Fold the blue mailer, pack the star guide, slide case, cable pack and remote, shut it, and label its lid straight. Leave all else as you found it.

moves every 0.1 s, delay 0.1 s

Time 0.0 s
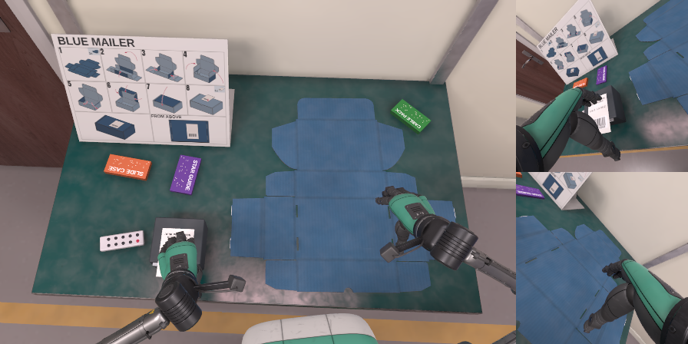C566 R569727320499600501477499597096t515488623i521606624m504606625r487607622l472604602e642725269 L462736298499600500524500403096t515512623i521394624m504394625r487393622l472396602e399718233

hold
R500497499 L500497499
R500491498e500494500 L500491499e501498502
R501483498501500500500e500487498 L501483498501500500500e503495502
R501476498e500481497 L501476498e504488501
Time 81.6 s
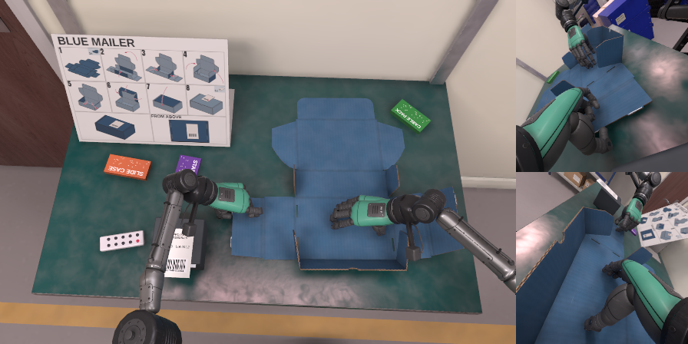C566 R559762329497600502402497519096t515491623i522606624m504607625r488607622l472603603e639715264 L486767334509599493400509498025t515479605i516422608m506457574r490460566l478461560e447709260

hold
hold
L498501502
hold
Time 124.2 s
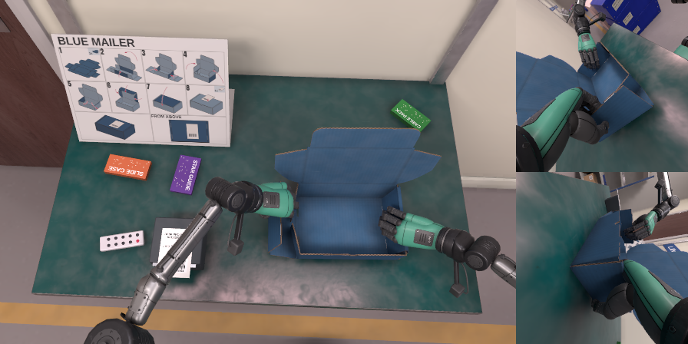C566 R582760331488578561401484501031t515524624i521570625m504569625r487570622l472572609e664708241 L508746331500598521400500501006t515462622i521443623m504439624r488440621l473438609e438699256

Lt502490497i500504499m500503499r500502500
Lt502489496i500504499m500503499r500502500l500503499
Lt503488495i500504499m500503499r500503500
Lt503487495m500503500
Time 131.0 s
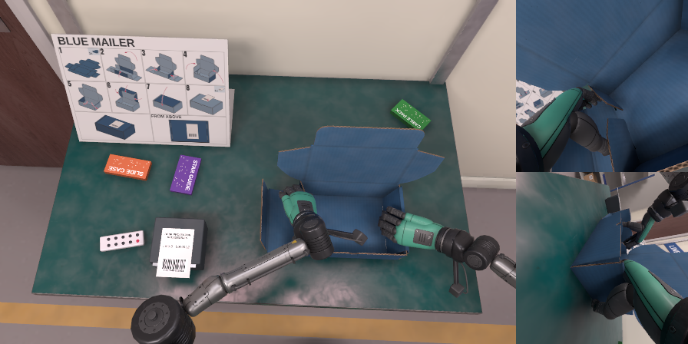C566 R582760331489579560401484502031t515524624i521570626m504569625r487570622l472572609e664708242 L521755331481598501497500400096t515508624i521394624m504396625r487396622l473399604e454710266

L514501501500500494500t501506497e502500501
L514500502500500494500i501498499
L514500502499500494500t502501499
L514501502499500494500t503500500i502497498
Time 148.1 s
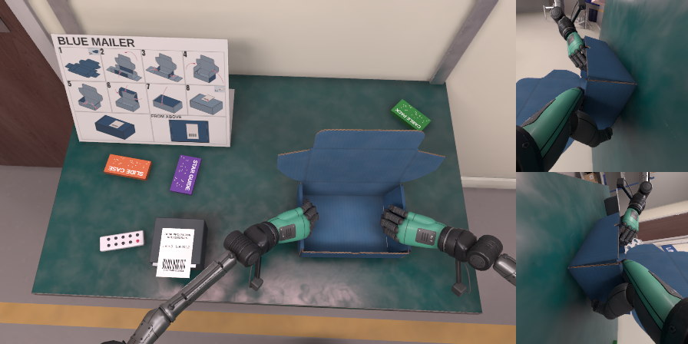C566 R582758332488577563401485501031t515524624i521570625m504569625r487570622l472572609e665707241 L521759333513575565401514503030t515476625i521430625m504431625r487430622l473428609e434707245

R499499497i500498500 L499500498r501501499
hold
Ri500497500
Lr500501500l500501499
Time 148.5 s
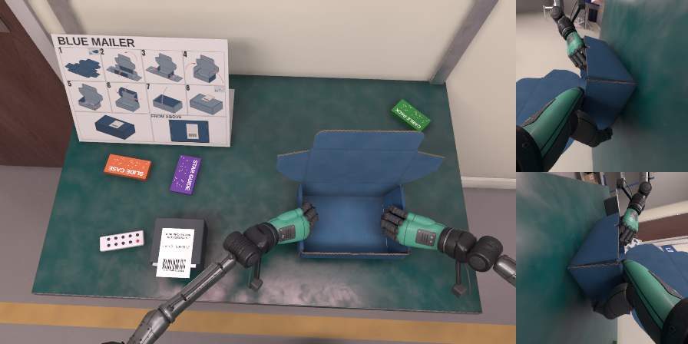C566 R582757331488577563401485501031t515524624i521570626m504569625r487570622l472572609e665707240 L521759332513575565401514503030t515476625i521430625m504431625r488430621l473428609e434707245

hold
hold
R506500500502500499500i499498499 Ll499500500
R510500501503501499500
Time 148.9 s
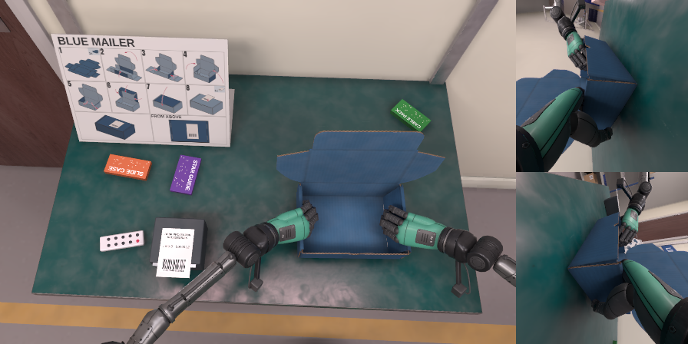C566 R582757331488577563401485501030t515524624i521569626m504569625r487570622l472572609e665707240 L521759332513575565401514503030t515476625i521430625m504431625r488430621l473428609e434707245

R509504501503501499500 Lr499502500
R505508501
R502511500
R501513499 Lm501501499l499503501
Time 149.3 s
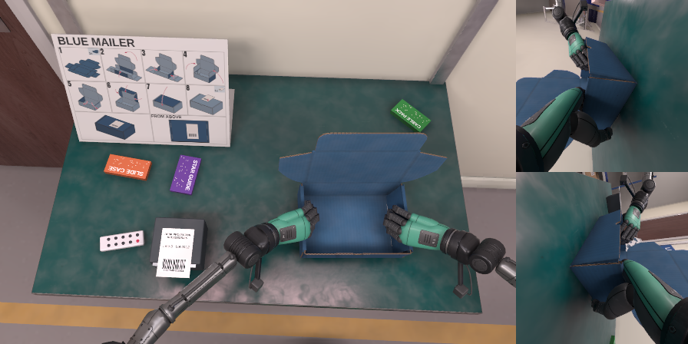C566 R585758332490575566401486501031t515524624i520569625m504570625r487570622l472572609e666707239 L522759332513575565401514503031t515476625i521430625m504430626r487429622l472427609e434707245

R501516498i500498500
R502519498i501499500 Lm501502499r500503499
Li501501500r500503499
R502518497
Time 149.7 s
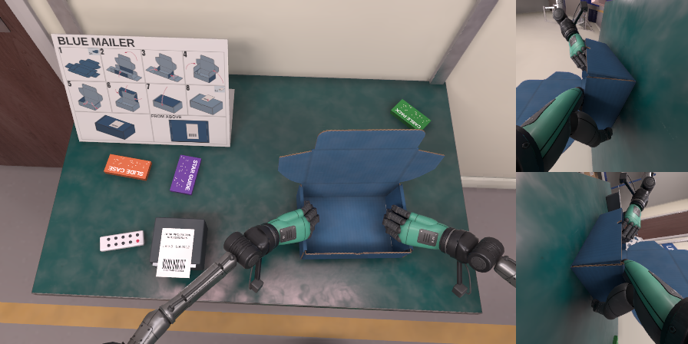C566 R585759332490576564401485502030t515524624i521569625m504569625r487570622l472572609e665708240 L522759332513575565401514503031t515476625i521430625m505430625r487429622l472427610e434707245

L498500502m499501500r500503499l499503500
R502517498 Ll499503499
hold
R502518498
R502520498 Li499500500
R502521498 Lm500501500
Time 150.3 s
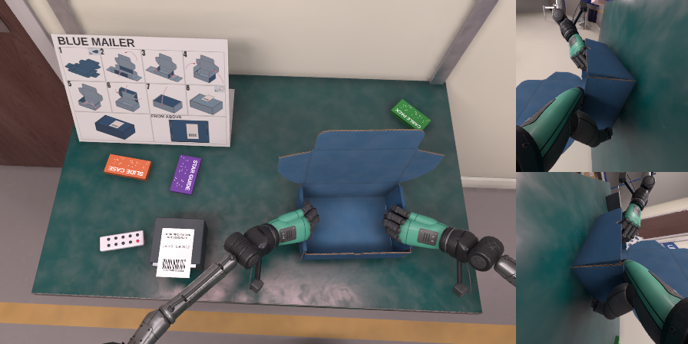C566 R585759332490577563401485503030t515524624i521569625m504570625r487570622l472572609e665708240 L522759331512575565401514503030t515476625i522431625m504431625r487430621l472428609e434707245

R501523498
Ri499500500
R501501502500500500500 L501501502500500500500
hold
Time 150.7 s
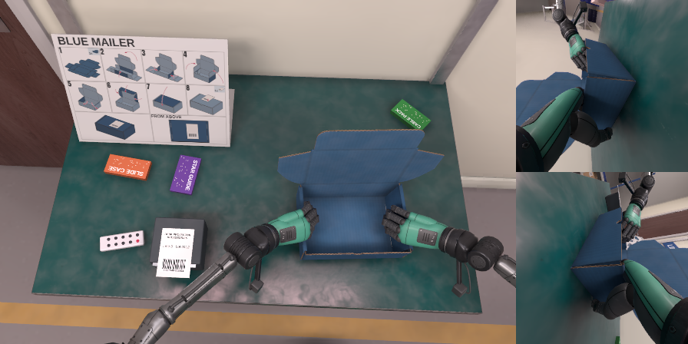C566 R584760332490578562401485503030t515524624i521569625m504569625r487570622l472572609e665708240 L522759331512575565401514503030t515476625i521431625m504431625r487430621l472428609e434707245

L500500502
Rr500500499 Lr501502500
Ri501500500 Lm500499500l500501501
hold
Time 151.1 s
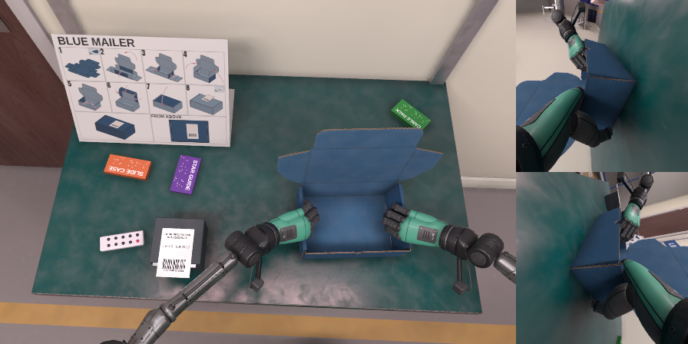C566 R584759332490579561401485503031t515524624i520569625m504570626r487570622l472572609e665708241 L522759332512575565401513503030t515476625i521431625m504431625r487431621l472429609e434707245

Rt500502500i501498500m500497500r500498500l500497500
R502501500503498500500t500505500i500495500m500494500r500496500l500495500 Lr500501500
R504500500505497499500m500497500l500495500 Lr499501500
R505499501506497499500t500504500i500495500m500500499r500495500l500495500 Ll500501499
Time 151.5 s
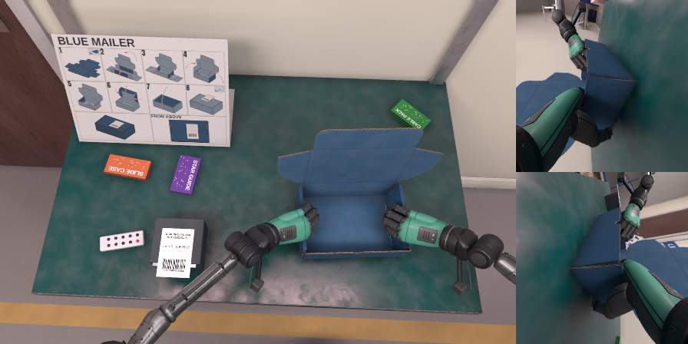C566 R584759333490578562401485503029t515525624i521569625m504569626r487569621l472570609e665708240 L522759332512575565401514503030t515476625i521431625m504430625r488431622l473429610e434707245

R506498502506496499500t500504500i499500500r500501500l500495500 Ll500501499
R506499502t500504500r500501500l500495500
Rt499504500i499500499l501500500 Li501500500m500501500
Rt499504500
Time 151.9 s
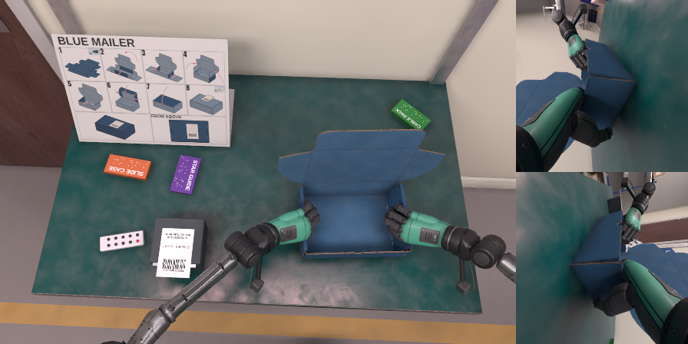C566 R585758333488575566401486498023t516531624i521567626m504568625r487567622l472565609e665708240 L522759332513575565401514503031t515476625i521431625m504430625r487430622l472428609e434707245

Rt500504500
Rt500504500i500499500l499499500
Rt500504500l499499500 Li500501500r500503499l500502500
Rt500504500i500499500
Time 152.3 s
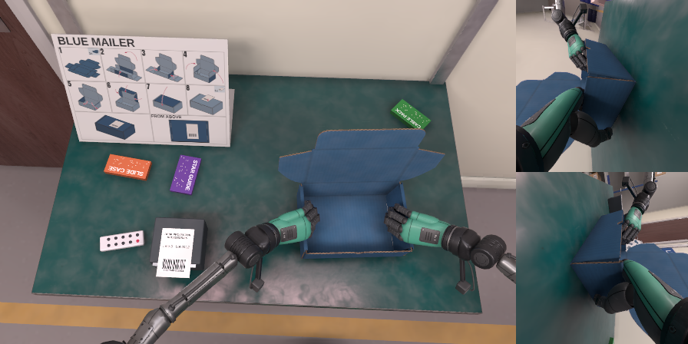C566 R585758333489574566401487498018t515536624i521569626m504569625r487568622l473566609e665707240 L522759332512575565401514503031t515476625i522430626m504430626r487430622l472428609e434707245

Rt500504500 Lm500502500
Rt500504498i500496499m500499500r500499500 Li499501500
Rt502516493i500488497m500495499r500497499l500498500
Rt504528486i499482495m500491497r501495499l500497499
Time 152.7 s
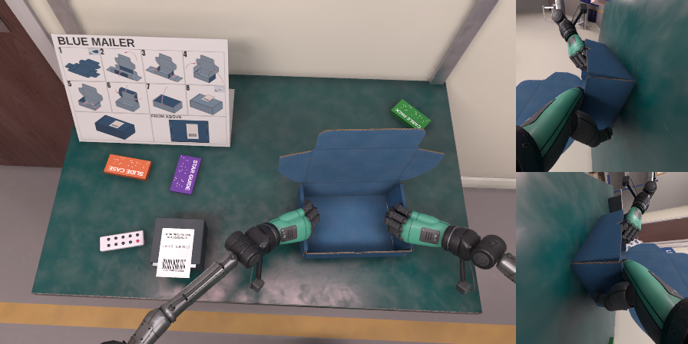C566 R586758333489574566401487498015t515538624i521568626m504569625r487568622l473566610e665707240 L522759332512575565401514503030t515476625i521431626m504431626r487430622l472428609e434707245

Rt502518492i499489497m500495498r500497499l500498500 Lm501501499
Rt500502500i499500500m500501500r500501500l499500500 Lr501503499l500503500
Rt501505498i500496499m500499500r500499500l499499500
Rt502518493i500488497m500494499r500498500l500498499 Li500501499
Rt504530484i499481494m500490497r501496499l500497499
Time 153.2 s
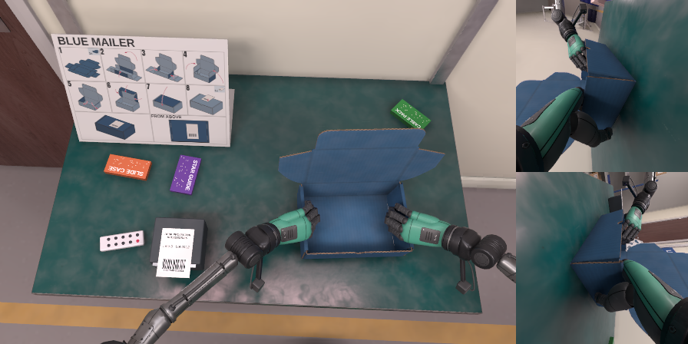C566 R586758333489574566401487498014t515539624i521567625m504568625r487567622l473566610e665707240 L522759332512575565401513503030t515476625i521431626m505431625r488430621l472428609e434707245

Rt504531484r500495499 Lm499501500
Ri499482494
Rr500496499 Lr499502499
Rr501496499
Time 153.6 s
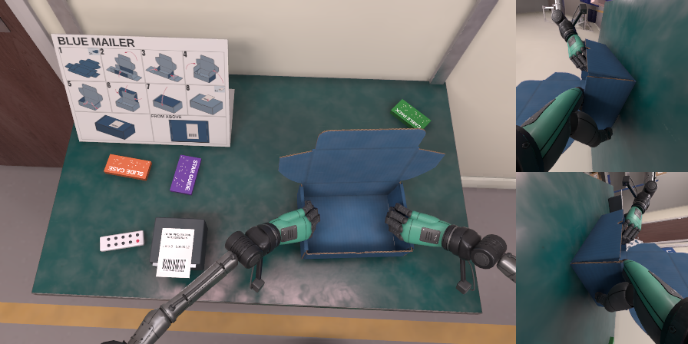C566 R586758333490574566401488498010t515541623i521565625m503566625r487566621l473565609e665707240 L522759332512575565401513503030t515476625i521431625m504430625r487430621l472428609e434707245

Li501500501
Rt502519492i500489497m501495498r500497499l500499500
Rt500503499i500498500m500499500r499500500l500499500 Lr500503500
Rt501506498i500496499m500498500r500499500 Li500501500m500502499
Rt502519492i499488496m500494498r500497499
Rt504531484i499481493m501490496r501495499 Ll501502500
Rt504531483
Rt504531484l499498500
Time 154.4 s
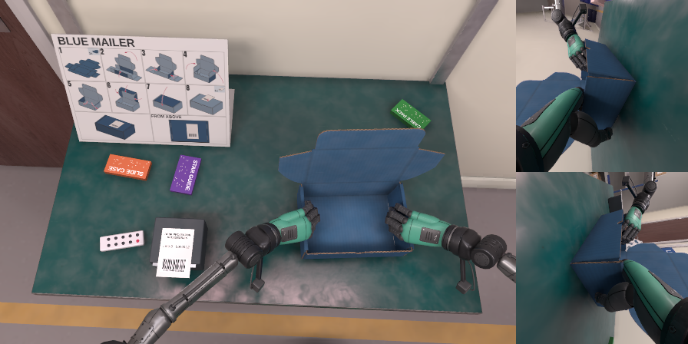C566 R586758333489574566401487498010t515540623i521565625m504566625r487566622l473565609e665707240 L522759332512575565401513503030t515476625i521431626m504431625r487430622l473428609e434707245

Rt504530484
Lm501501500r501503499l500502500
Rr500495499l500497499
Li499501499
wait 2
Li500501500r500503500
Lm499502500
Rt502519492i499489497m500495498r500497499l500499500
Rt500503499i500498500m500499500r500499500l500499500 Lr499503499
R503500499t501506498i500496499r500498499 Ll500502500
Rt502519492i500489497m500494498r500496499
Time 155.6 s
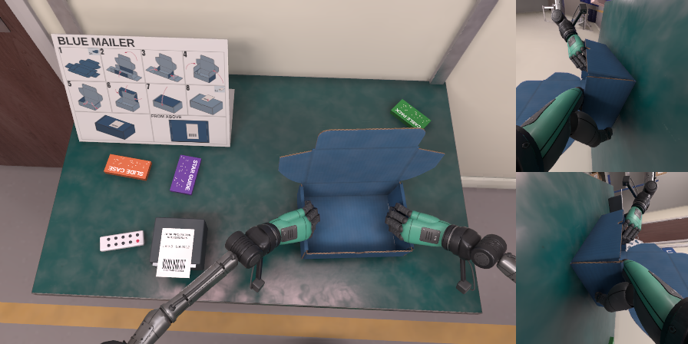C566 R586758333489574566401488498011t515540624i521565625m504566625r487566622l473565609e665707240 L522759332512575565401513503030t515476625i521431625m504431626r488430622l473428609e434707245

Rt504531484i499482493m500491496r501495498
Rt504531483m500490496 Ll500502500
Rt504531484 Li501501500
Rr500496499
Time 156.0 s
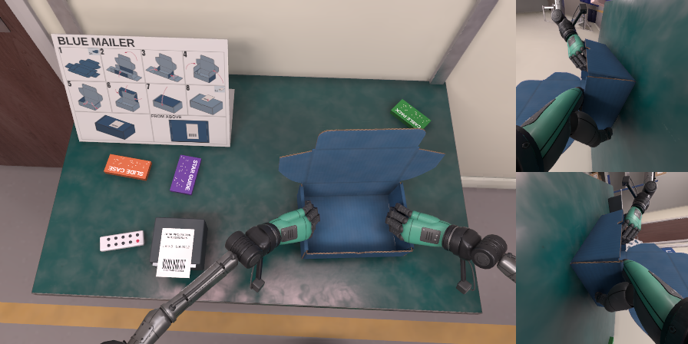C566 R586758333489574566401487498009t515541623i521564625m504565625r488565621l473565609e666707240 L522759332512575565401513503030t515476625i521431625m504431626r487430622l473428609e434707245

Rl499498500 Lm501501499r501503499l500503500
hold
Rt502519492i500490497m500495498r500497499l500499500
Rt500503499i500498500m500499500r500499500l501500500 Li500500501
Rt501506498i500497499l500499500
Rt502519492i499490497m500495498r500497499
Rt504531484i499483494m501491496r500495498 Li499501500
Rt504531483i499483494m501490496l499498500 Lm499501500
Rt504530484l499497499 Li499501499
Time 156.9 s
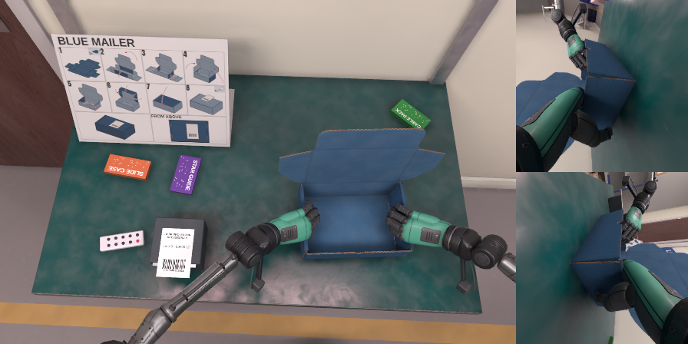C566 R586758333490574566401487498009t515541623i521564625m504565625r487565621l473566609e666707240 L522759332512575565401513503030t515476625i521430626m505431625r488430621l473428609e434707245

Rm500491497 Lr499502500
Rr501496499 Li500501499l500502499
Rl500498500
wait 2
Rt502519492i500490497m500495498r500497499l500498500
Rt500503499i500498500m500499500r500499500l500499500 Lm501501500r501503499
Rt501505498i500497499l500498500
Rt502519492i499490497m500494498r500497499
Rt504531484i499483494m500491496r500495499 Ll499503500
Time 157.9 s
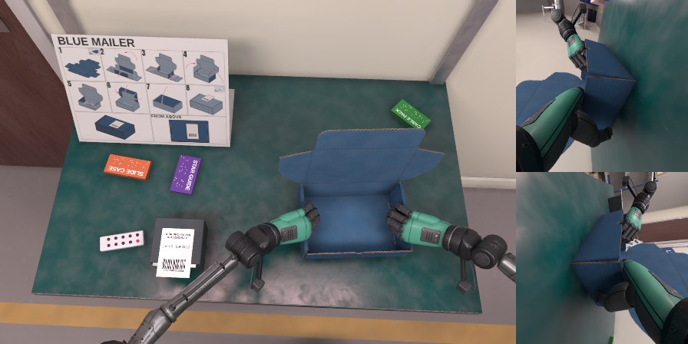C566 R586758333489574566401487498011t515540624i521565625m504566625r488566622l473565610e666707240 L522759332512575565401513503030t515476625i521431625m504431625r488430621l473428609e434707245

Rt504531483i499483494m500490496l500497499
Li501500501l499503501
Rt504530484m501491497r501495498
Ri500486495m501493497
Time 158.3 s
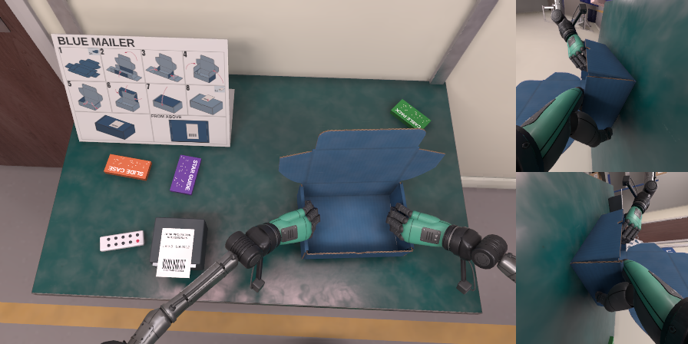C566 R586758333490574566401488499006t515542623i520562624m504563624r487564622l473565609e666707240 L522759332512575565401513503030t515476625i521430626m504431625r488430621l472428609e434707245

Li500501500m499501500r500502500
Ll499503500
hold
Li500502499
Ll498503499
hold
Rt502519492i500492498m500496499r500498499l500499500 Ll498503499
Rt500503499i500499500m500499500r500499500l500499500 Lm501501499r499502499l498503500
R502501499t501505499i500498500r499500500 Li499500500l497503500
Rt502518492i499491497m500495498r500498500
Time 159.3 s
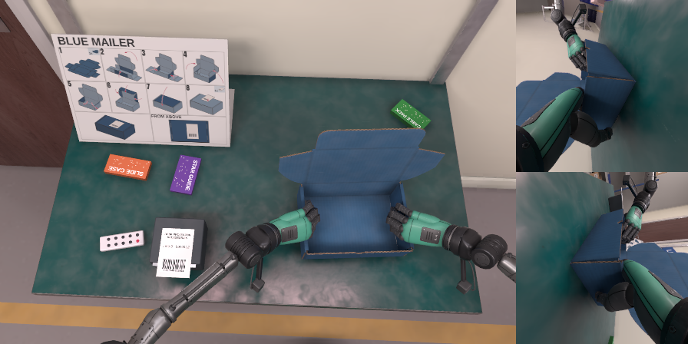C566 R586758333490574566401488499008t515541623i521562625m504564625r488565621l473565609e666707240 L522759332512575565401513503030t515476625i521431625m504431625r488430622l471429609e434707245

Rt504530484i499484494m500492497r500496499
Rt504531483m500491496l500498500 Ll497503500
Rt504530484i499484494r500495499 Lr501502500
R502502499 Ll497503500
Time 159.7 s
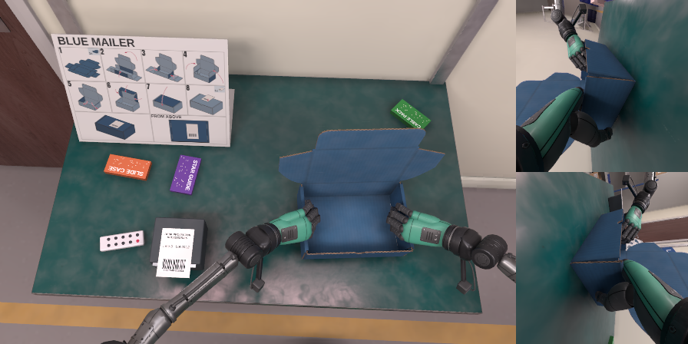C566 R586758333490574566401488499006t515542623i520562625m504563625r487564622l473565609e666707240 L522759332512575565401513503030t515476625i520431625m504431625r487430621l470429609e434707245

Rl499497499 Li501500500
Ri500485494r501495498
R503502500
Lm499500500
Ll498504500
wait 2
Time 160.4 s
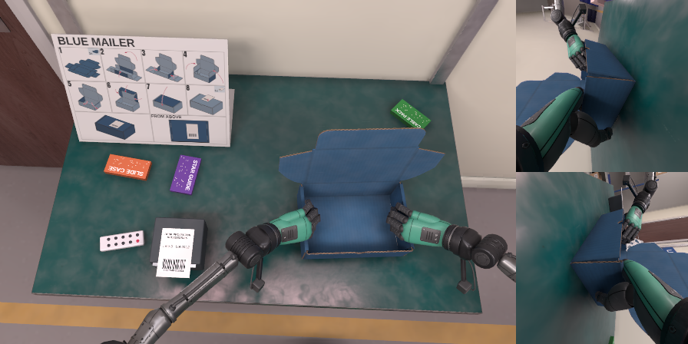C566 R586758333490575566401488499006t515542623i520561625m504563625r488564621l472565609e665707240 L522759332512575565401513503030t515476625i521431625m503430625r488430622l470429610e434707245

R502502499t502519492i500491497m500495498r500498499l500499500
R501501499t500503499i500498500m500499500r500499500l500499500 Lm501501501
Rt500499500i500501500m500501500r500501500l500501500 Ll497504500
R500501499t501502499i500499500m501500500l500499500
Rt502516494i500492498m501496499r500498499 Ll497504500
Rt504528486i500485495m500492497r500496499 Li499501501m500500499
Rt504532484i499484494m500491497l500498500
Rr500496499
Ri499485494
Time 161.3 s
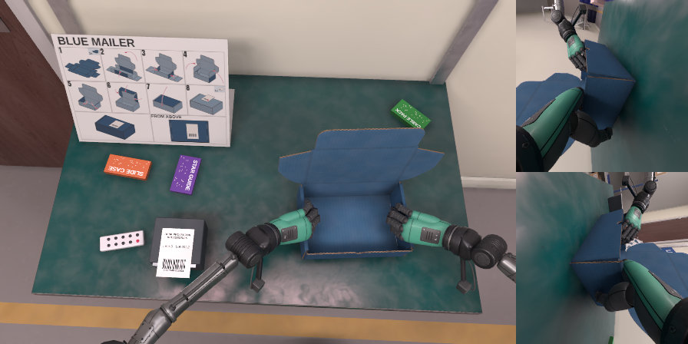C566 R586758333489574566401487498006t515541623i521561625m504563625r487564621l473565609e665707240 L522759332512575565401513503030t515476625i520431626m504431625r488431622l470430610e434707245

Rl500497500 Li500500499
Lr500501499l498504499
Rr501496499
Li501500500
Lr500501500
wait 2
R501504499 Lr500501500
R502507499
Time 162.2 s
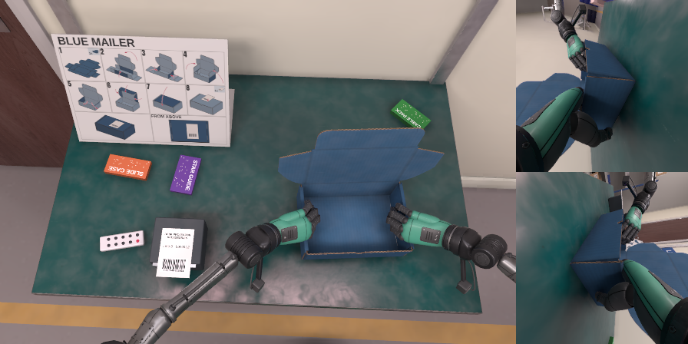C566 R586758333490574566401488498006t515541623i521561625m504563625r488564621l473565610e665707240 L522759332512575565401513504030t515476625i521430625m504431625r488430621l470430609e434707245

R502510499
R503513499
R503516499
R504518499 Li500501499l498503500
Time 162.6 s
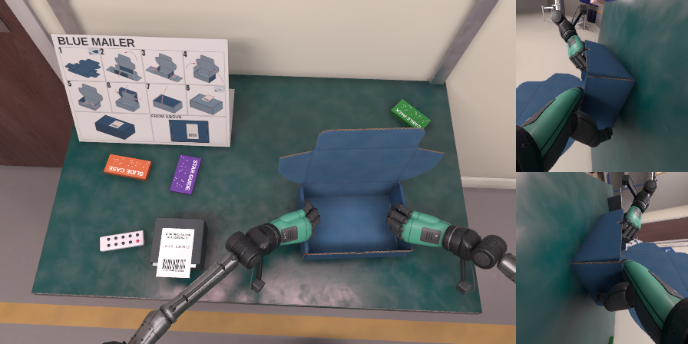C566 R586758333489574566401487499006t515542623i521561625m504563625r488564621l473565610e665708240 L522759331512575565401513503030t515476625i521430625m504431625r488430621l470430609e434707245

R504519499 Lr500501500
Li499501500
Lr500501500l497504500
hold
R504518500 L498503502
R503514499 L499507501
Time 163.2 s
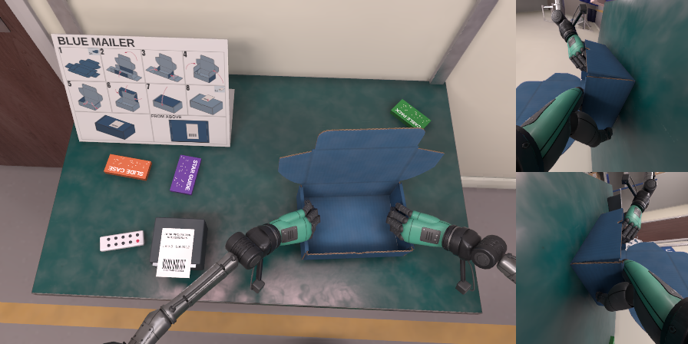C566 R586758333489575566401487499005t514542623i520561625m504563625r488564621l472565610e665708240 L522759331512575565401513503030t515476625i520430625m504430625r488430622l469429610e434707246

R502510499 L499512500m499501500l498505500
R501505500 L500515498i501501500
R501502499t504523489i500489496m500494498r500497499 L501516497
R500501500t501508497i500496499m500498499r500499500l500499500 Ll498504499
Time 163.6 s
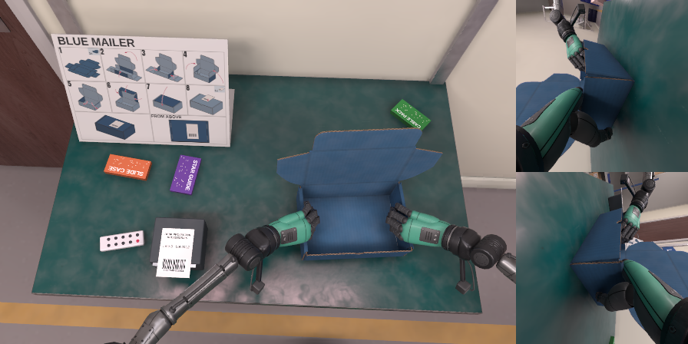C566 R586758333490575566401488499005t514542623i520561625m504563625r488564621l472565610e665708240 L522760331513575565401514503030t515476625i521431625m504431625r487430622l469430610e434708245

R498501500t500499500i500501500m500501500r500501500l500501500 L500515498m501499500
Rt499499500r500502500l500502500 Lr500499500
R497502500i500501500m500501500 Ll500502500
R497502500m500501500r500501500
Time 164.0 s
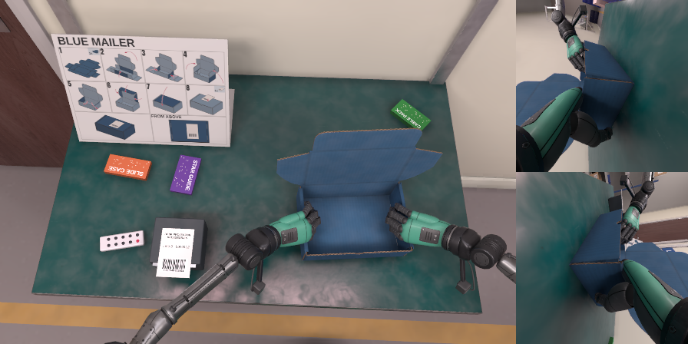C566 R585758333489574566401487498010t514539624i521562625m504564625r488565622l473566610e665708240 L523761330514576563401516503030t515476625i521432625m504431625r488431622l467432609e435708245

R497502499m500500499r500499500l500499500
Ri500499500m500498500r500497500 Li500499500
Rt500503499i500497500m500497500r500496500 Ll500501500
R498502500t500504499
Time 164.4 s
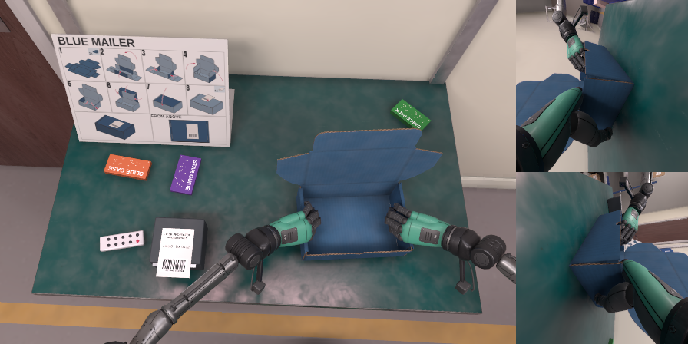C566 R585758333488574566401486498011t514537624i521562625m504564625r488565622l473566610e665708240 L523761330514577563401516503030t515476625i521431625m504430625r487430622l467432609e435708245

Rt501500500i500499501r500498500l500496499 Li499500500
Ri500497500m500496500r500495500l500493499 Li499500500
Rt501500500i500496500
Ri500495500m500496500r500499500l500499500 Ll500501500
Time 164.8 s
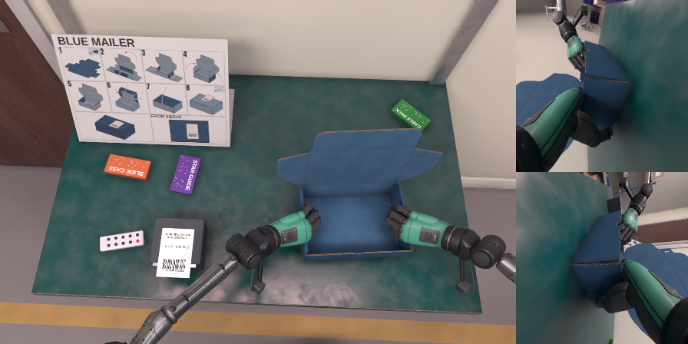C566 R585758333488574566401486497010t514536625i521560626m504561625r488562622l473563609e665708240 L523761330514577563401516503030t515476625i521431625m504430625r487430622l466431609e435708245

Ri500495500m500501500l500501500
Rt502514496i500495498m500498499r500497499l500499500
Rt504526489i499489494m500494497 Ll501500500
Rt505536483i499483492m501491496r500495498
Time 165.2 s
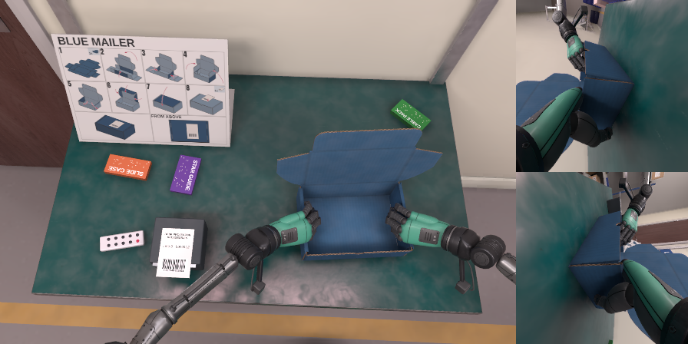C566 R585758333487574566401486497008t514536625i521557626m504559625r487560622l473562609e665708240 L523761330514577563401516503030t515476625i520431625m504430625r487430622l466431609e435708245

Rt505534483r501495498l500498499 Li501500500
Ri499485493r501495498l501497499
hold
Rl500498500
R498501500
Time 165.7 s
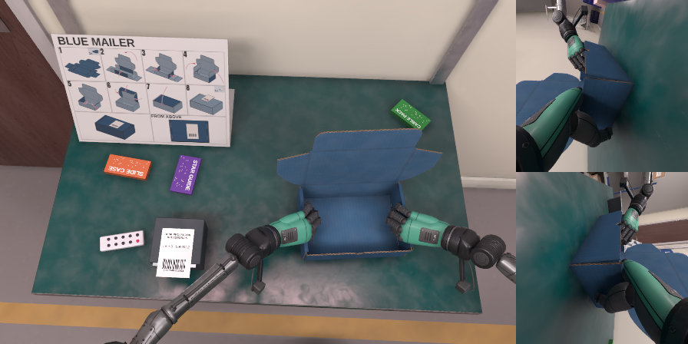C566 R585758333488574566401487497004t514538624i519555624m505558625r488559622l473562609e665708240 L523761330514577563401516503030t515476625i521431625m504430625r487430622l467430609e435708245

hold
hold
Rl501497499
hold
Li499500500l500500501
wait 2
R499504500 Ll503499499
R499508500 Ll504498499
R500511500
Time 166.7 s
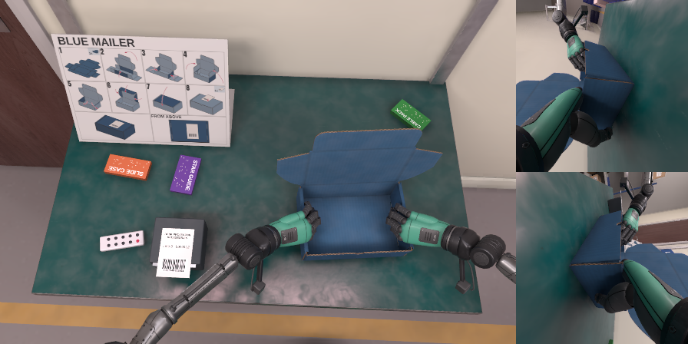C566 R585758333488574566401487497004t514538624i519555624m505558625r488559622l473561609e665708240 L523761330514577563401516503030t515476625i521431625m504430625r487430622l468430610e435708245

R500514500 Ll503499500
R500518500i501484493l500498500
R501520500 Li501500500
R501521500
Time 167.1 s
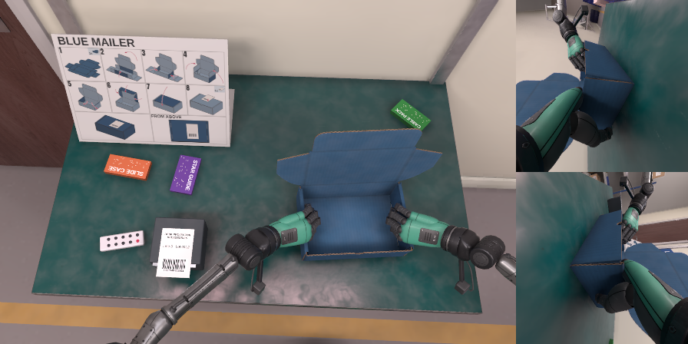C566 R585758333488574566401486497004t513538624i521555624m505558624r488560622l472562609e665709240 L523761330514577563401516502030t515476625i521431625m504430625r487430622l472428610e435708245

hold
hold
Rt505525489i498488495m500494497r500497499
R501521500t501509497i499496498m500498499r500499500l500499500
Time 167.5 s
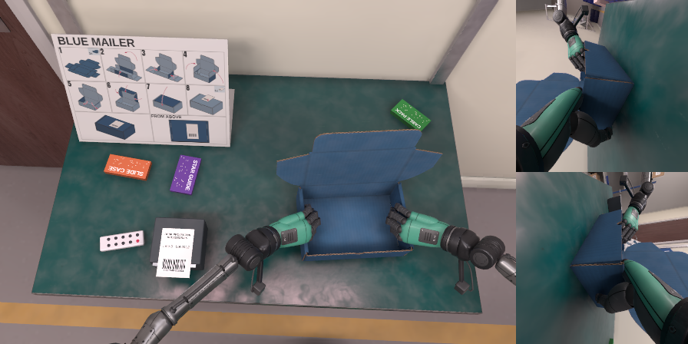C566 R585758333488574566401486498004t513538624i522555625m505558625r488560622l472562609e664709240 L523761330514577563401516502030t515476625i521431625m504430625r487430622l472428610e435708245

R502522500t500499500i500501500m500501500r500501500l500501500
Ri501501500m500501500r500501500l500502500
R503521500t501498500i501502500m500502500r500502500l500502500 Li499500500
R503520501t502498500i501502500m500502500r500502500l500503500
